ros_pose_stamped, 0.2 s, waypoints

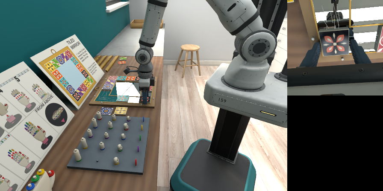R 218 -383 27, 0 1 -100, -88 -48 0, 60. Base. Camera 822 42 502, -69 -50 -53, -57 82 -3
pose: {position: {x: 0.2176, y: -0.3832, z: 0.0268}, orientation: {x: -0.861, y: 0.509, z: 0.003, w: 0.001}}
gripper: {position: 0.0601}
base: {forward: 0.0000, left: 0.0000, turn_left: 0.000}

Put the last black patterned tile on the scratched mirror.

pose: {position: {x: 0.2176, y: -0.3833, z: 0.0270}, orientation: {x: -0.861, y: 0.509, z: 0.003, w: 0.002}}
gripper: {position: 0.0659}
base: {forward: 0.0002, left: 0.0000, turn_left: -0.001}
